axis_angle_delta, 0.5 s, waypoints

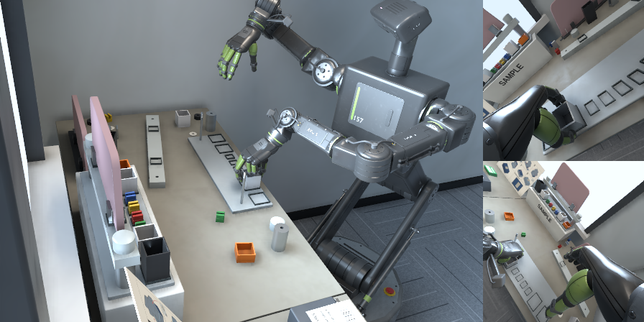R 336 -360 331, 0 0 -100, 100 0 0, 96, tips 15 -12 123, 21 106 124, 4 106 125, -13 107 122, -28 104 102. L 408 -210 51, 0 0 -100, -91 41 0, 52, tips 16 -13 124, 24 -79 125, 7 -79 125, -10 -43 56, -22 -42 51. Base. Camera 1375 570 879, -64 -55 -53, -69 71 10

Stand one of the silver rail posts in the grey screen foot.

right rotation: -0.98 0.07 0.19 0.1
left position: 0.0 0.0 2.2; gripper: 5.8; thumb: 0.0 0.2 0.0; index: 0.0 -0.4 0.0; middle: 0.0 -0.4 0.0; ring: 0.0 0.1 0.8; little: 0.1 0.3 0.6
